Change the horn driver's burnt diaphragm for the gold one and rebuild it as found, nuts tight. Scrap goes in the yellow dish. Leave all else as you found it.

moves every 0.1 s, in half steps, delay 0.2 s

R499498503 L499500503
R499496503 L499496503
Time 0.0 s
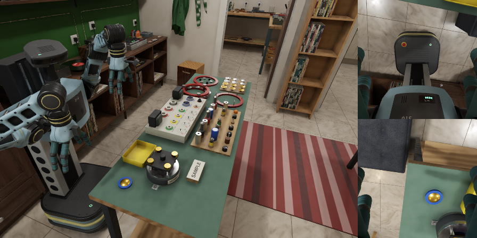C533 R414625380500600500519500598112t519434631i519566631m481566631r481434631e348605363 L438599466500600500481500402112t519566631i519434631m481434631r481566631e396578521

R499488503e500490500 L499490503e501492497
R499478503e500478500 L497478503e502480499
R497464503e500466500 L497466503e500464500
R497452503e500454500 L497452503e502456499
R497440503e503446501 L499442503e502450495
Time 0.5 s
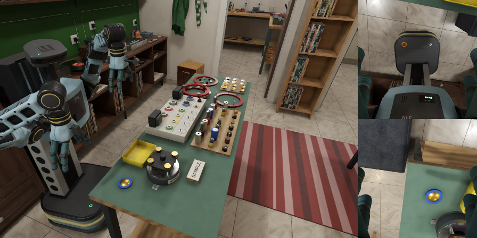C533 R414623380500600500519500598112t519434631i519566631m481566631r481434631e348602363 L438597466500600500481500402112t519566631i519434631m481434631r481566631e396575521

R499430503e503438503 L499432503e504450488
R499434503e503440503 L499434503e503448490
R499436503e503440501 L499436503e502448493
R499442503e500442500 L497442503e501446497
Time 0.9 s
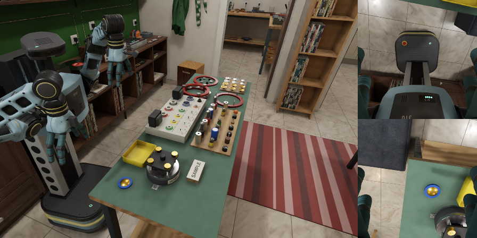C533 R413613380500600500519500598112t519434631i519566631m481566631r481434631e348593364 L438588466500600500481500402112t519566631i519434631m481434631r481566631e396567520

R498444501e500444500 L497446503e502446499
R499444503e500446500 L497446503e501446497
R499442503e502446499 L499444503e501448497
R499444503e502446499 L499444503e501446497
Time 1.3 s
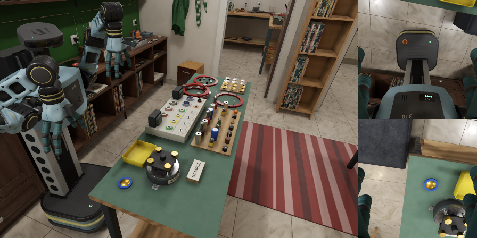C533 R414603380500600500519500598112t519434631i519566631m481566631r481434631e348583364 L438578466500600500481500402112t519566631i519434631m481434631r481566631e396558520

R499444503e500444500 L499444503e501446497
R499444503e500444500 L497442503e501446497
R497444503e500444500 L497444503e502446499
R497444503e500446500 L497444503e502446499
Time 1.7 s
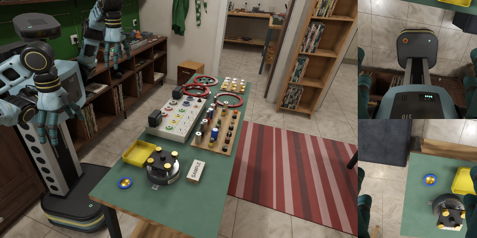C533 R414594380500600500519500598112t519434631i519566631m481566631r481434631e348574364 L438569466500600500481500402112t519566631i519434631m481434631r481566631e396548520

R497444503e500446500 L499446503e502446499
R499442503e502444499 L499444503e501446497
R499442503e502444499 L497444503e502444499
R499440503e501442502 L497442503e501444497
